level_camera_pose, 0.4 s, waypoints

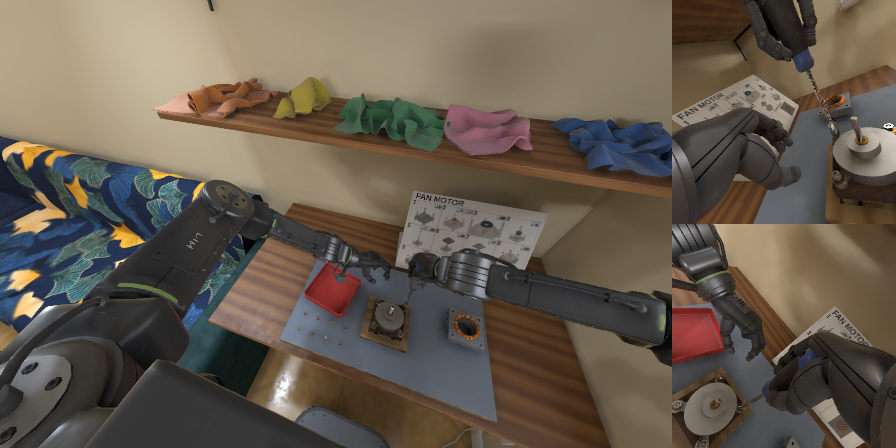R 200 506 300, -8 100 0, 1 0 100, 20, tips 13 19 104, 20 51 105, 5 53 106, -9 36 47, -18 35 43. L 134 611 365, 39 91 -17, -91 35 -23, 26, tips 12 -20 104, 20 -59 106, 5 -58 105, -8 -34 55, -18 -33 50. Base. Camera 753, 0 71 70, 100 0 0
R550627325492600500501500600020t500500500i500500500m500500500r500500500l500500500 L534653341539591483409535477026t500500500i500500500m500500500r500500500l500500500 B500500500

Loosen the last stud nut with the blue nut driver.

R550627324495600494429501571005t500512497i499497499m500493497r500499500 L534653341539590483409535477026i500500499l500500499
